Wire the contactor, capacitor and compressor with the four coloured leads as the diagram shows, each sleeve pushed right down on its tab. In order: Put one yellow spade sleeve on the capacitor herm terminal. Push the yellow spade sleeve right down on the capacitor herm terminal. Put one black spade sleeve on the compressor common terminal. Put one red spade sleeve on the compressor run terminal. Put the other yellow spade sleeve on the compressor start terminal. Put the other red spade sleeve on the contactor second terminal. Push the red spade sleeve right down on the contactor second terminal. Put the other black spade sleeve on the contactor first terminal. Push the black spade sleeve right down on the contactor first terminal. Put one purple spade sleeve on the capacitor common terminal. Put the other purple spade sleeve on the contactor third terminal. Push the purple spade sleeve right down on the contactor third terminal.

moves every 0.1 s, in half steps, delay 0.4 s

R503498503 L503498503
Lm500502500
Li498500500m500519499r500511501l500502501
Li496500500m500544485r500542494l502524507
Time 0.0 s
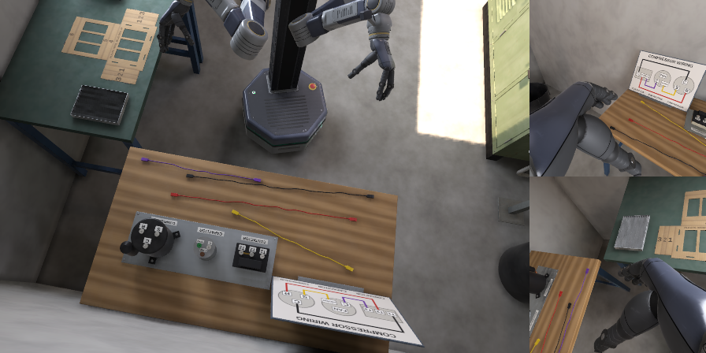C571 R438762453521559422409542507096t515488623i521606624m504606625r487607622l472604602e500729435 L591741405459574447436517575096t515512623i521394624m504394625r487393622l472396602e549765476

Li495500500m502555462r502563467l506554496
Lm502541456r503551448l507561468
Li498500500m502517469r502523457l505538455
Ll501511465
Lm500501494l500500486
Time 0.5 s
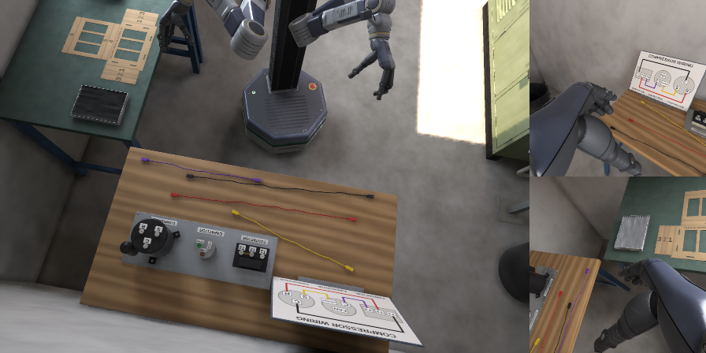C571 R438762453521559422409542507096t515488623i521606624m504606625r487607622l472604602e500729435 L591741405459574447436517575080t515512623i517394624m504439609r488437613l474423609e549765476

Lm500500496r500500498l500499494
Rm500498500 Lr500500498
Ri498500500m500481499r500489501l500498501 Lr500500498
Ri496500500m500456485r500458494l502476507 Lr500500498
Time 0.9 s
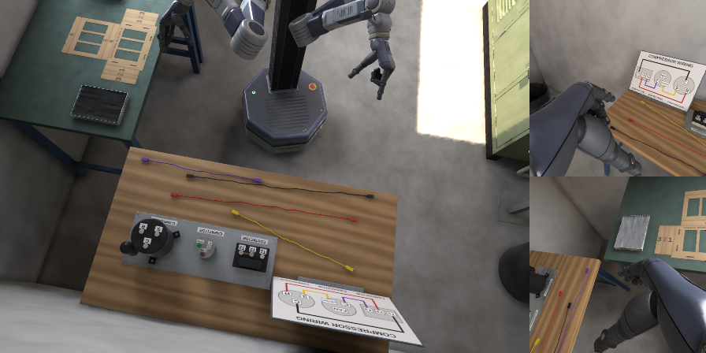C571 R438762453521559422409542507096t515488623i521606624m504606625r487607622l472604602e500729435 L591741405459574447436517575071t515512623i515395624m506456578r490460570l478462563e549765476

Ri495500500m502445462r502437467l506446496 Lr500500498
Rm502459456r503450447l507439468
Ri498500500m502483469r502477457l505462455 Lr500499499
Rl501489465
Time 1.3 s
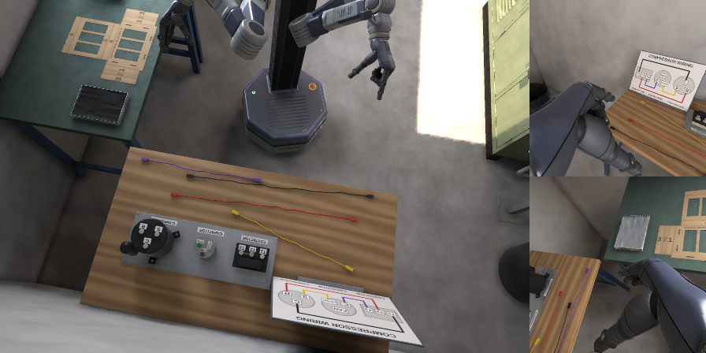C571 R438762453521559422409542508091t515488623i519605624m504584623r487590622l472598605e500729435 L591741405459574447436517575072t515512623i515395624m506456575r490460568l478461560e549765476

Rm500499494l500500486
Rt500501500i500499500m500500496r500501495l500501494 Lt500499500i500501500
R493510496504502501500t500509501i500491501m500500497 L510500490497496497500t500491502i500509502
R480526486513504501500t500513501i500489501 L522498471491490495500t500488501i500512501
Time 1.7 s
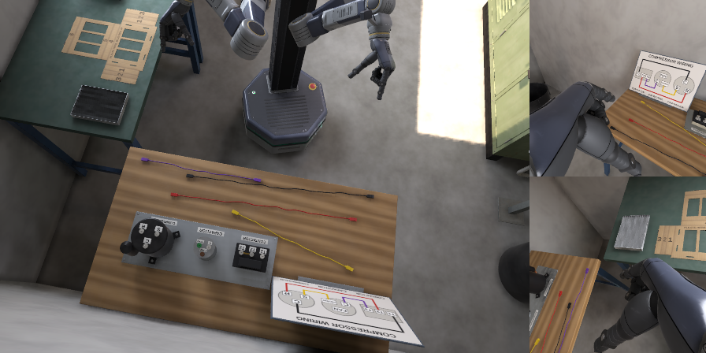C571 R438762453521559422409542508072t515488623i516605624m506544579r490540571l479538566e500729435 L591741405459574447436517575072t515512623i515395624m506456575r490460567l478461560e549765476

R468538475518508504500t500514499i500485495 L534496453489486492500t500486499i500515496
R457544467523512508500t500512493i500486489 L542492438484482488500t500489495i500512492
R450540463523514516500t500513486i500486483 L549488431478480485500t500489489i501514483
R445532464522516524500t501511485i501489488 L552484428474480484500t501488484i501511486e531536480
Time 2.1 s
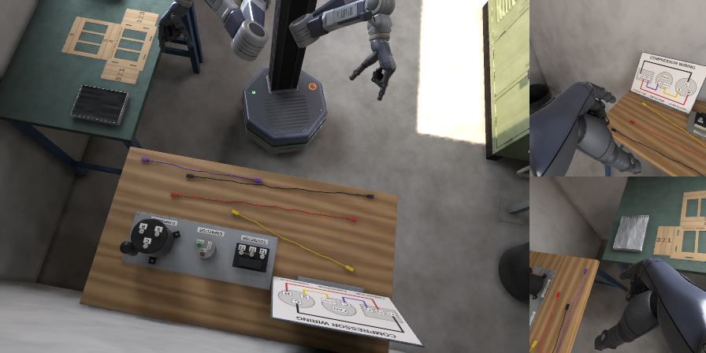C571 R436765452519562424409541511059t515496624i516597625m506544575r490540566l478539560e501732434 L593741402462573443433521572060t515505625i516403625m506456575r490460567l478461560e551767475

R444516466516518527500t501512489i501490494 L552480431473482485500t501489487i501510491
R444500466511516529500t501512495i501490499 L548478435470484485500t501488492i501510498
R447488469506516534500i501495500 L545476441467486485500t500490497i500505500
R451478470502516535500t500503499i500495500e526552505 L541474445466488487500t500496499i500505500
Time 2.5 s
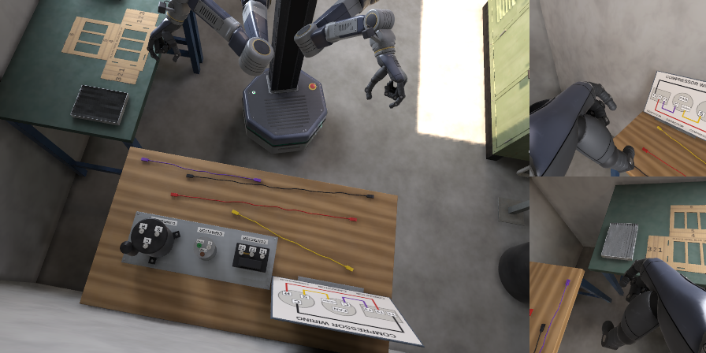C571 R424774444505576435408528526032t516513612i516578609m506544575r490540566l478539560e508748430 L603739385479567429428538557034t516488614i516422610m506456575r490460567l478461560e557774470

R457466470499514535500i500497500 L540472452464492488500i500503500
R460458473497512535500 L536470460464494491500t500501500
R464452474494510536500t500502500 L535472467463498492500t500498500
R468444475489510534500t501500500i500499499 L532472472463500492500t501496500
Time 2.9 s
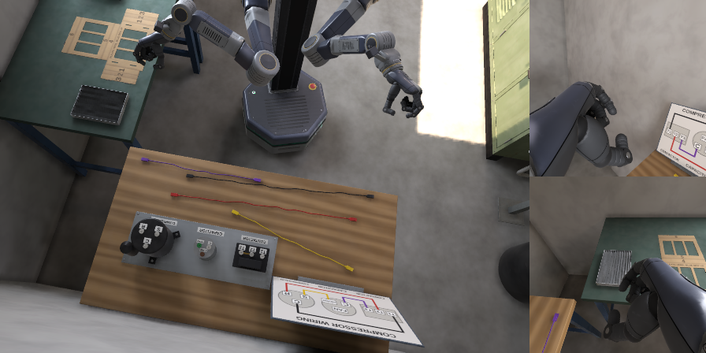C571 R411773437479578441408504538017t517524607i517569608m506544575r490540566l478539560e513761431 L613733370494550414428557539017t517476606i517431608m506456575r490460567l478461560e565781465

R475440476489508534500t501505499i501494498m500500498r500500498l501500498 L532472481462502494500t500498499i500503499m500500499r500500499l501500499
R480436478488506536500t501503500i500500499m500500499r500499500l501500499 L531472488463506495500t501493498i502509497m500500497r500500497l501500498
R484430479487506534500t500505499i500496499m500500499r500500499 L531476496463508498500t500498500i500503499m500500499r500500499l500500499
R490428482485504533500t500500501i500503501m500500501r500500501e502516504 L531478505465512499500t501493498i501505498m500500498r500500498l500500498
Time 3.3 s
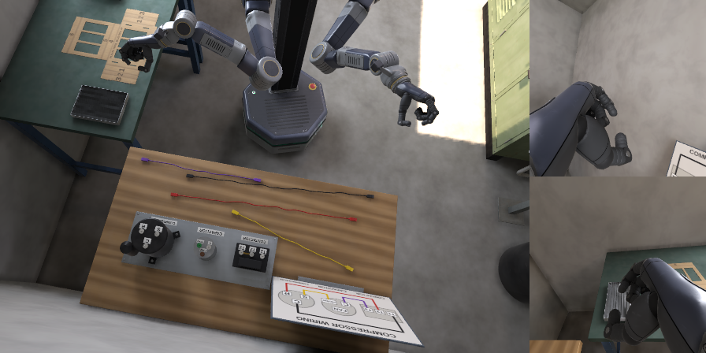C571 R401762430455567441413482545015t517525606i517567608m506544575r490540566l478539560e514769432 L621726361498526403431570520015t517475606i517433608m506456575r490460567l478461560e573787462

R495426482484502531500e503512503 L533482512466516501500t500502501i499495502m500500502r500500501l500500501
R502424483482502533500e502514504 L536488518468518505500
R508422483482500533500t500499500 L539494523470522508500
R512422481482498533500 L539500529476526510500
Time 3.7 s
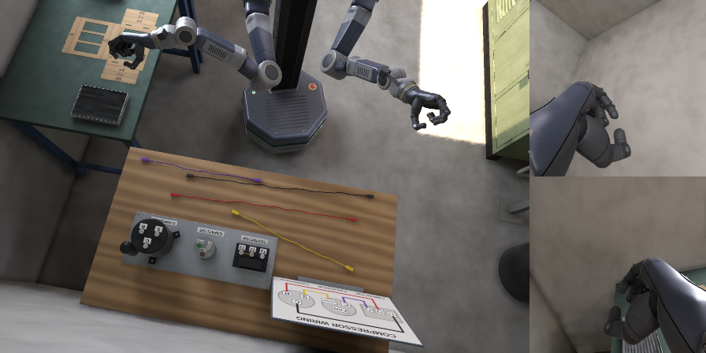C571 R397747424438547437422465551010t517529606i518564607m506544573r490540565l479539559e514774433 L627719359492498400433574504007t517470605i518438606m506456573r490460565l478461558e587794460

R518422484482498533500 L542512532485528513500
R524422484481496532500 L545518534493530516500
R529424484481494532500 L543526533502530518500
R534424485481492532500 L540534530510528518500
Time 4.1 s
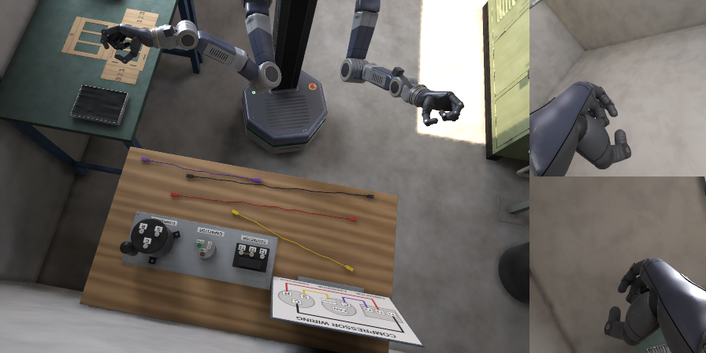C571 R397729419429522433432453556013t517527607i518567608m506544574r490540566l479539559e514777434 L634717363477476405429570499012t517472606i518434608m506456574r490460566l479461559e610804463

R539428482482488530500 L535540528519526518500
R543430481484486529500 L529544528524522515500
R549434481484486529500 L525544529529518511500
R555438480482484527500 L522546529533516509500
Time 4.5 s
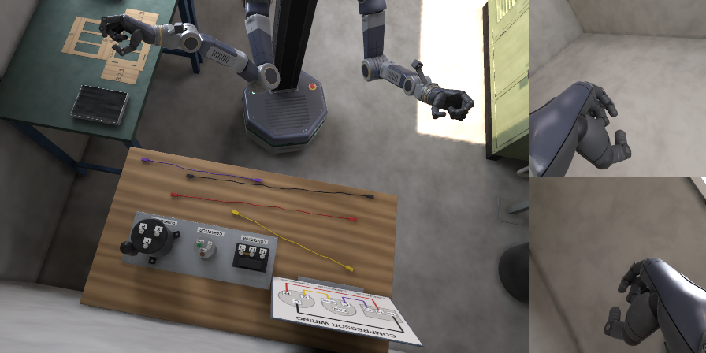C571 R404711415430495429442446560013t517527607i518567608m506544574r490540566l479539559e512780435 L643723370461473412422560516012t517473606i517434608m506456574r490460566l479461559e632809472

R559444479482482527500 L519550532534512508500
R563448477485478527500 L518550536534510505500
R566454474489476526500 L514550541534510502500
R569462472491474524500 L512550545535508501500
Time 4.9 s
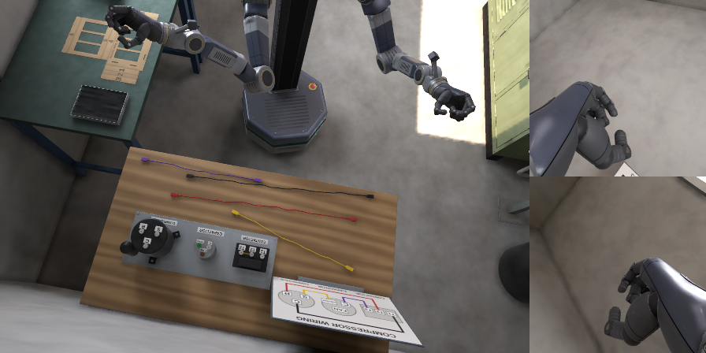C571 R415695409442472423447441561013t517527607i518567608m506544574r490540566l479539559e508785436 L649734376450487414420546539012t517473606i517434608m506456574r490460566l479461559e647809484

R573470470491472521500 L514552549537506499500e529496539
R573478467495470520500 L514552555537504496500
R573488464498468517500 L517550560537502494500
R571498463500468514500 L517548563537502494500
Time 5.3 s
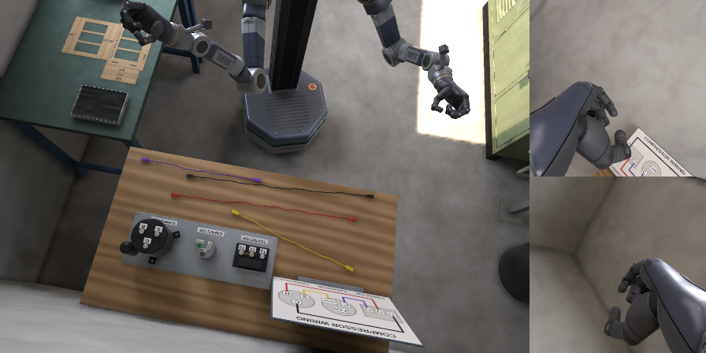C571 R431685402463456418449436558013t517527607i518567608m506544574r490540566l479539559e500791440 L652747384445508417422531555012t517473606i517434608m506456574r490460566l479461559e653810493

R570506462505466513500 L517548566537502494500
R566514460507466510500 L517548569537500491500
R560524460511466505500 L517544572535500489500e521488536
R556530459516466504500 L517540572534498491500e521486536
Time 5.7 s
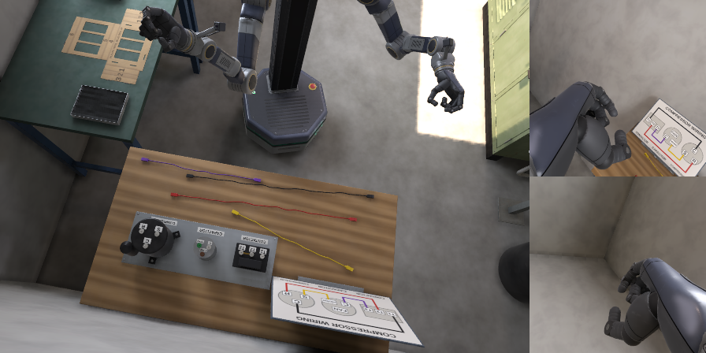C571 R448682394489451414445431546013t517527607i518567608m506544574r490540566l479539559e492796444 L656759397444532424424517563012t517473606i517434608m506456574r490460566l479461559e658810502

R550538462517468502500 L517534566530498492500e516488532
R543544464520470500500 L513526556522498494500e513490524
R539546465524472498500 L506516537515498495500
R535550467527476495500 L502506516
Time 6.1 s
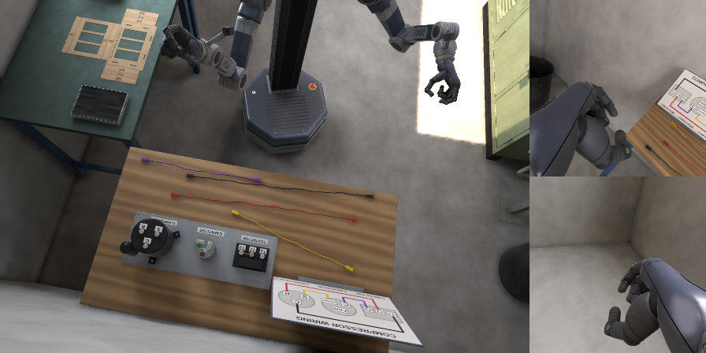C571 R463687384515458410439425525013t517527607i518567608m506544574r490540566l479539559e482800450 L660771413448555435424505565012t517473606i517434608m506456574r490460566l479461559e662808510

R529554470527478495500e462500528
R525556474528478494500
R519556480530480492500
R519556483531482494500 L500498503
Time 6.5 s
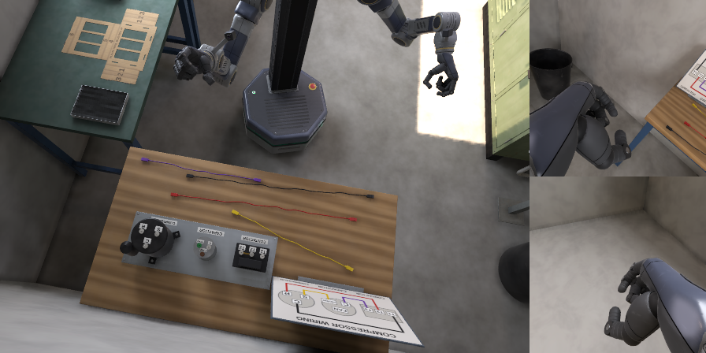C571 R473698375533473409434425498013t517527607i518567608m506544574r490540566l479539559e474802456 L662775421451564441423500564012t517473606i517434608m506456574r490460566l479461559e664807514

R518556487532484495500
R514556491532484495500
R511556497534486494500
R510556501534488494500e476494516
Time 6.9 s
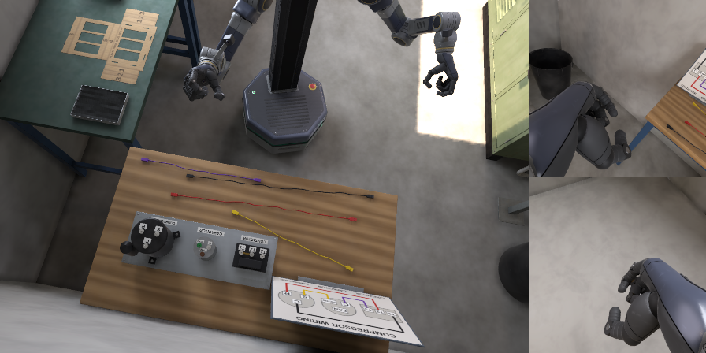C571 R478712369546491412432432472013t517527607i518567608m506544574r490540566l479539559e467802462 L662775421451564441423500564012t517473606i517434608m506456574r490460566l479461559e664807514

R509556508532488495500
R506554514534490496500
R505552518535490498500
R505548524535490498500
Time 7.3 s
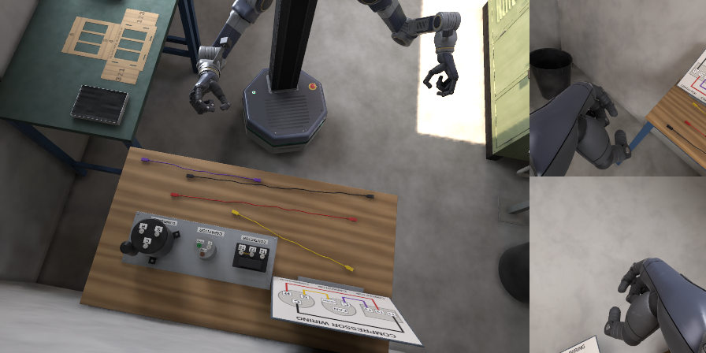C571 R482726368555510417433446449013t517527607i518567608m506544574r490540566l479539559e462802466 L662775421451564441423500564012t517473606i517434608m506456574r490460566l479461559e664807514

R504546531537492499500
R504544537535492501500
R501530531526494502500
hold
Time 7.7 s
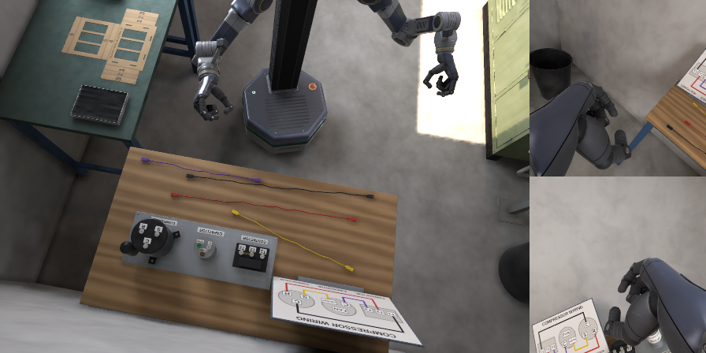C571 R483739372562529427436464432013t517527607i518567608m506544574r490540566l479539559e458800469 L662775421451564441423500564012t517473606i517434608m506456574r490460566l479461559e664807514

hold
hold
R500498503500500500500
R500498503
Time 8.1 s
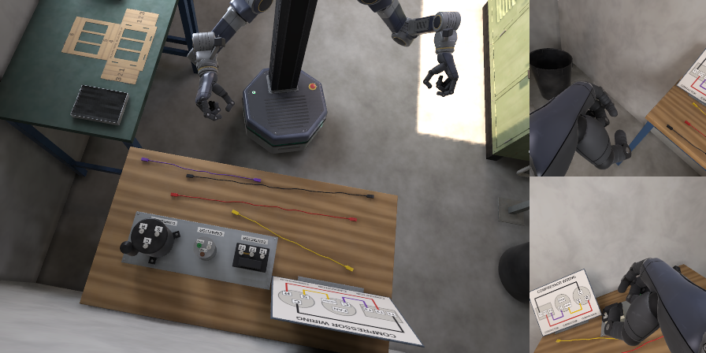C571 R484746378564542436439477424013t517527607i518567608m506544574r490540566l479539559e455798471 L662775421451564441423500564012t517473606i517434608m506456574r490460566l479461559e664807514

hold
L499498504
hold
L500498503
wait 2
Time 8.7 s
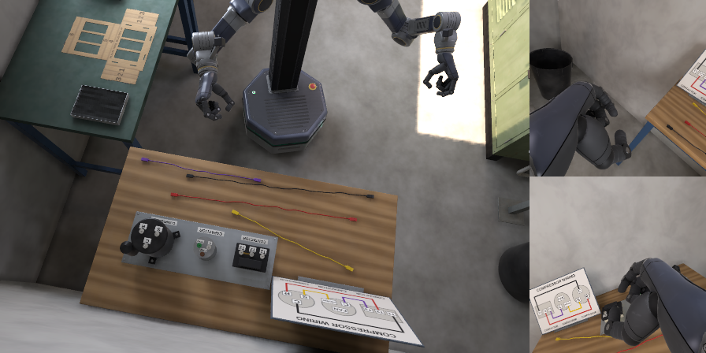C571 R484746378564542436439477424013t517527607i518567608m506544574r490540566l479539559e455798470 L662775421451564441423500564012t517473606i517434608m506456574r490460566l479461559e664807514

R501514525516496501500e483488509
R500528550530494504500
R496530560533494506500
R498524559531494508500
R498518554527496506500
R497510544521496507500
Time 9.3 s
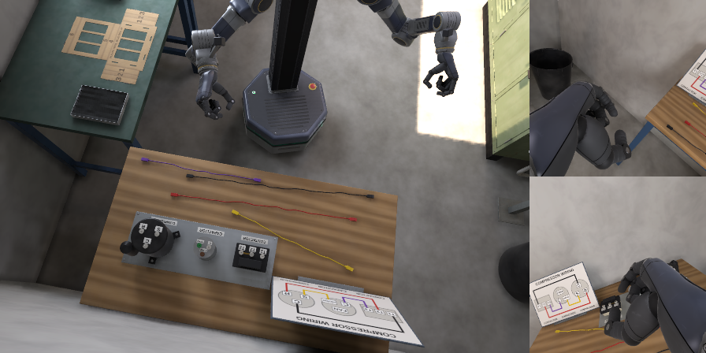C571 R484749383565550442441485421013t517527607i518567608m506544574r490540566l479539559e452796472 L662775421451564441423500564012t517473606i517434608m506456574r490460566l479461559e664807514

R499504527
hold
hold
R500500500501500501500
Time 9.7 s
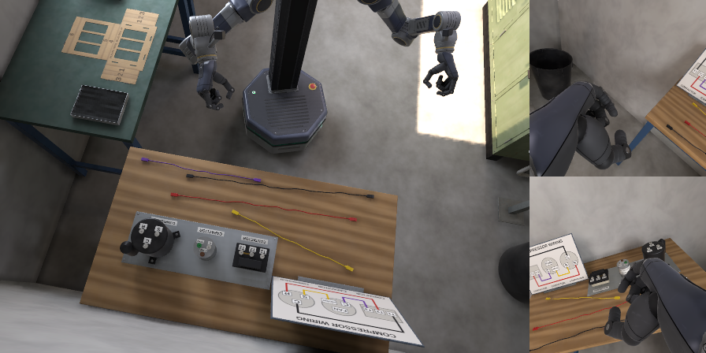C571 R483754395564563456444499417013t517527607i518567608m506544574r490540566l479539559e447791474 L662775422451564441423500564012t517473606i517434608m506456574r490460566l479461559e664807514

hold
hold
hold
hold
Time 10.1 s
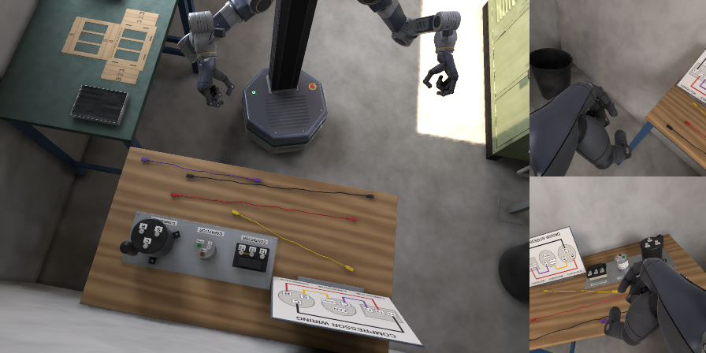C571 R483755396564564457444500417013t517527607i518567608m506544574r490540566l479539559e447790474 L662775421451564441423500564012t517473606i517434608m506456574r490460566l479461559e664807514

R499496504
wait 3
B502498498
B507493492
B515486484
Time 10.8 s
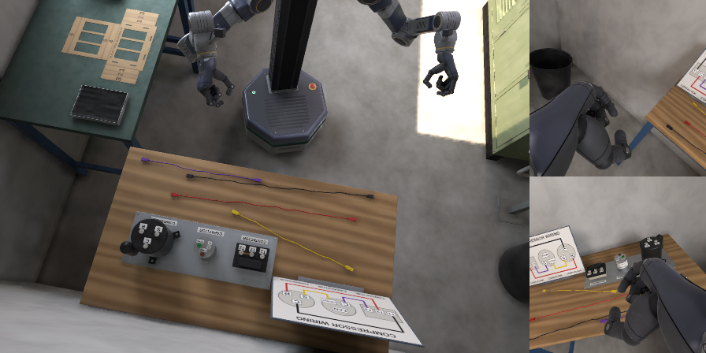C571 R483754396563564457444500417013t517527607i518567608m506544574r490540566l479539559e447790474 L662775421451564441423500564012t517473606i517434608m506456574r490460566l479461559e664807514

B522479475
B529472467
B535466460
B539461455
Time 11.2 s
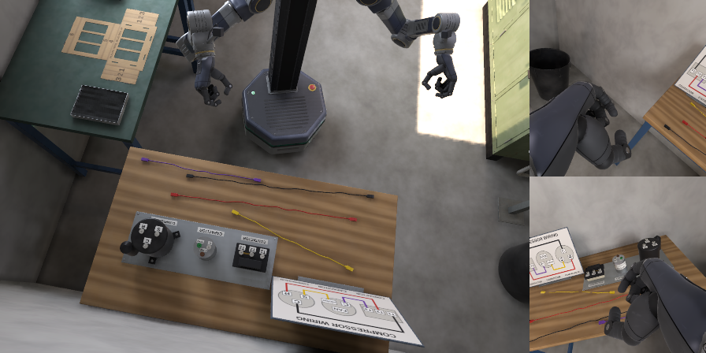C571 R478754395562565456442500418013t517527607i518567608m506544574r490540566l479539559e443790473 L658775416449563442425500566012t517473606i517434608m506456574r490460566l479461559e661807508

B542458451
B545455448
B546453446
B546453445
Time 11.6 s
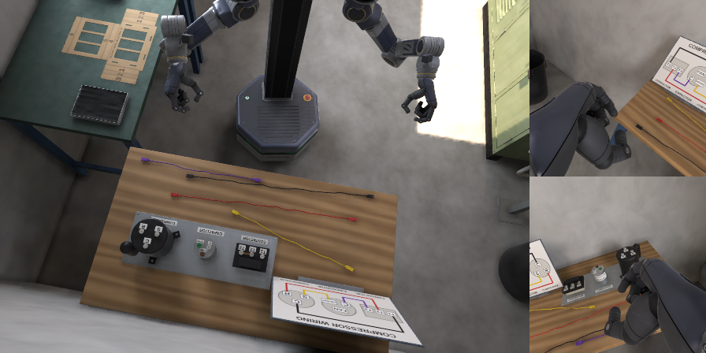C571 R449754388557565449433500426013t517527607i518567608m506544574r490540566l479539559e424790471 L630775387442564449433500575012t517473606i517434608m506456574r490460566l479461559e645807479

B545455447
B543457450
B539460454
B535465459
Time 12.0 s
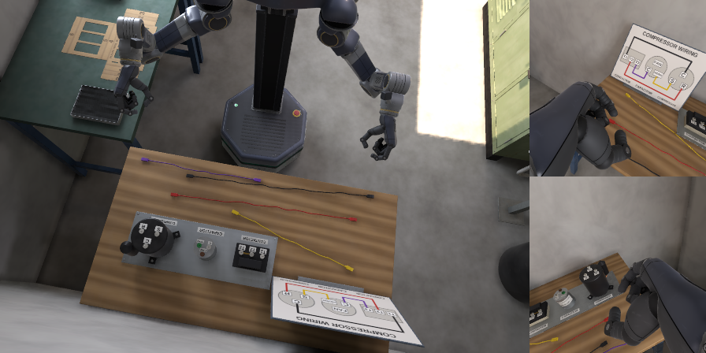C571 R408755385547565440422500438013t517527607i518567608m506544574r490540566l479539559e398790471 L586775355435564459447500585012t517473606i517434608m506456574r490460566l479461559e616807443

B530471465
B524477473
B516484481
B509492490
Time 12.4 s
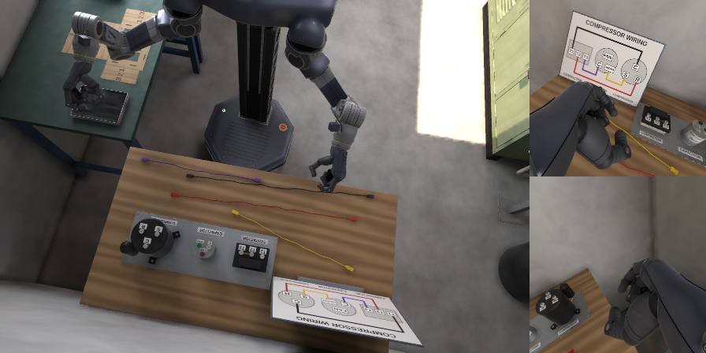C571 R372755388539564434413500450013t517527607i518567608m506544574r490540566l479539559e375790475 L544775333430564469459500591012t517473606i517434608m506456574r490460566l479461559e587807415

hold
hold
hold
hold
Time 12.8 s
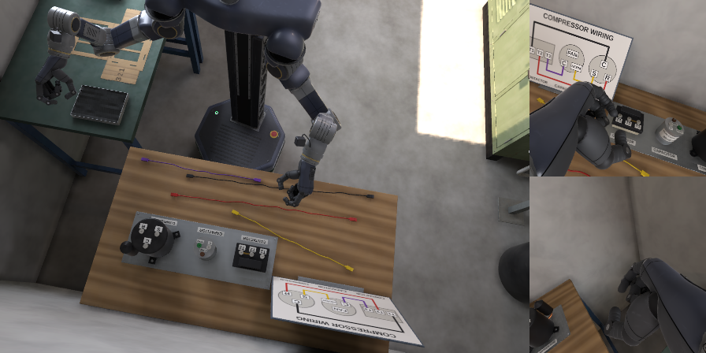C571 R357755391534564432411500455013t517527607i518567608m506544574r490540566l479539559e365790477 L525775325428564473465500594012t517473606i517434608m506456574r490460566l479461559e573807405

hold
hold
hold
hold
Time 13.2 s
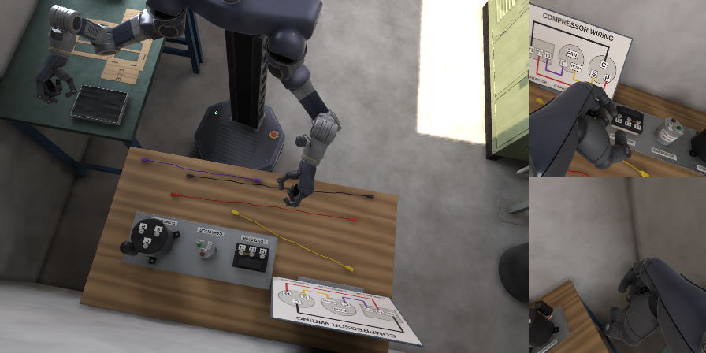C571 R359754391534565432411500455013t517527607i518567608m506544574r490540566l479539559e365790477 L527775325428564473465500594012t517473606i517434608m506456574r490460566l479461559e574807405

L496500502
L486506500500502500500
L476520499500508497500
L470538496498514493500
